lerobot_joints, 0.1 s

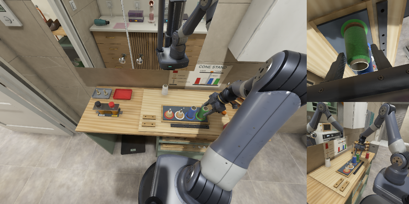R joints 19 41 90 24 63 -132, 471 -58 103, -7 40 -91, -99 -17 0, 54. Torso joints 481. Base. Camera 13 170 718, 58 14 -80, 23 -97 0
{"j1.pos": 19.1, "j2.pos": 40.9, "j3.pos": 90.0, "j4.pos": 23.6, "j5.pos": 63.1, "j6.pos": -132.4, "grip.pos": 49, "t1.pos": 480.6, "forward.pos": 0.0, "left.pos": 0.0, "turn_left.pos": 0.0}

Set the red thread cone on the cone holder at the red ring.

{"j1.pos": 19.5, "j2.pos": 38.7, "j3.pos": 89.1, "j4.pos": 22.9, "j5.pos": 66.2, "j6.pos": -131.3, "grip.pos": 49, "t1.pos": 480.6, "forward.pos": 0.0, "left.pos": 0.1, "turn_left.pos": 0.0}
